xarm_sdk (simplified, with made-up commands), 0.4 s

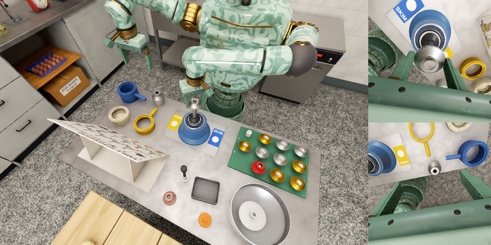R 440 -333 324, -1 1 -100, 0 -100 -1, 110. L 465 -61 222, -1 0 -100, 67 -74 -1, 55. Base. Camera 901 115 758, -50 -27 -82, -42 90 -4
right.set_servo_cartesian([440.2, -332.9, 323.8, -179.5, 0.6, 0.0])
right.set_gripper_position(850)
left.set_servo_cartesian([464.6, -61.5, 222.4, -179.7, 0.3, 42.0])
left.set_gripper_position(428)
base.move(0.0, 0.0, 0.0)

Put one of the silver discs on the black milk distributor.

right.set_servo_cartesian([440.1, -332.3, 324.0, -179.5, 0.6, 0.0])
left.set_servo_cartesian([464.9, -61.2, 210.1, -180.0, 0.2, 42.1])
left.set_gripper_position(352)
base.move(0.0, -0.1, 0.0)
